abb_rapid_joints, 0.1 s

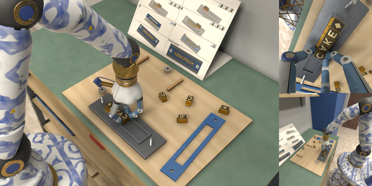R joints -1 16 6 126 0 38 0, 410 50 52, -1 3 -100, 99 13 0, 17, tips 0 -34 146, 6 4 146, -7 4 146. Torso joints 522. Base. Camera 104 -476 778, 39 58 -72, 82 -58 -2
MoveAbsJ [-1.5,15.9,6.1,126.1,0.0,38.3,-0.4], vmax, fine, tool0;
g_MoveTo 17.1;
Set_thumb [0.0,-33.8,146.3];
Set_index [6.3,4.3,146.3];
Set_middle [-7.2,4.2,146.1];
Set_torso [521.5];
Set_base [0.0,0.0,0.0];

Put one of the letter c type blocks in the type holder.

MoveAbsJ [-1.5,16.3,6.1,126.3,0.2,37.7,-0.3], vmax, fine, tool0;
g_MoveTo 2.3;
Set_thumb [0.0,-27.9,144.8];
Set_index [3.1,0.4,144.0];
Set_middle [-3.2,0.2,143.3];
Set_base [-0.1,0.0,0.0];
